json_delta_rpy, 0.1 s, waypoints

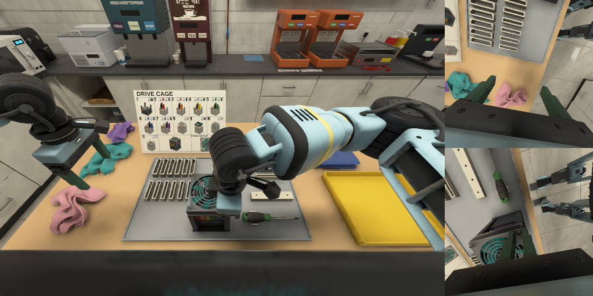R 287 -14 186, 0 1 -100, -100 6 0, 14. L 366 347 244, 0 1 -100, -100 1 0, 93. Base. Head 0 46. Camera 116 0 587, 69 0 -72, 0 -100 0

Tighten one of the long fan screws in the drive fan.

{"right": {"position": {"x": 0.2, "y": 0.1, "z": 0.2}, "rotation": {"roll": 0.0, "pitch": 0.1, "yaw": -0.2}, "grip": 0.00}, "left": {"position": {"x": 0.1, "y": 0.0, "z": 0.0}, "rotation": {"roll": -0.2, "pitch": 0.0, "yaw": 0.0}}, "base": {"forward": 0.0, "left": -0.1, "turn_left": 0.0}, "head": {"pan": 1.0, "tilt": -0.2}}
